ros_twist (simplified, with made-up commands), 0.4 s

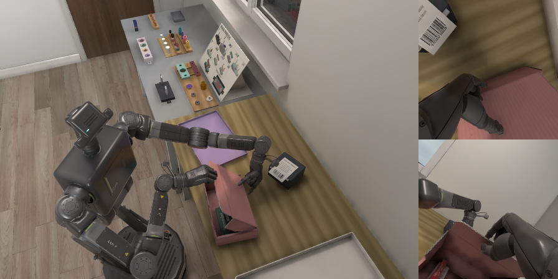R 438 138 1155, 55 40 -73, 59 43 68, 1, tips 15 33 124, 16 57 126, 6 43 74, -10 40 66, -22 39 60. L 566 217 1009, -47 -76 -44, -42 -25 87, 65, tips 15 8 124, 15 -99 126, 7 -44 74, -10 -40 66, -22 -39 59. Base. Camera 691 -591 2304, -22 61 -76, 95 32 -2

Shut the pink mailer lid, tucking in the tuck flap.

right_twist: {linear: {x: 0.000, y: 0.000, z: 0.000}, angular: {x: 0.00, y: 0.00, z: 0.00}}
right_gripper: {position: 0.000}
right_thumb: {thumb_x: 0.000, thumb_y: 0.014, thumb_z: 0.000}
right_index: {index_x: 0.003, index_y: -0.010, index_z: -0.001}
right_middle: {middle_x: 0.000, middle_y: 0.000, middle_z: 0.000}
right_ring: {ring_x: 0.000, ring_y: 0.000, ring_z: 0.000}
right_little: {little_x: 0.000, little_y: 0.000, little_z: 0.000}
left_twist: {linear: {x: -0.014, y: -0.009, z: -0.006}, angular: {x: 0.02, y: -0.03, z: -0.01}}
left_gripper: {position: 0.065}
left_thumb: {thumb_x: 0.000, thumb_y: 0.000, thumb_z: 0.000}
left_index: {index_x: 0.000, index_y: 0.000, index_z: 0.000}
left_middle: {middle_x: 0.000, middle_y: 0.000, middle_z: 0.000}
left_ring: {ring_x: 0.000, ring_y: 0.000, ring_z: 0.000}
left_little: {little_x: 0.000, little_y: 0.000, little_z: 0.000}
cmd_vel: {linear: {x: 0.000, y: 0.000}, angular: {z: 0.000}}
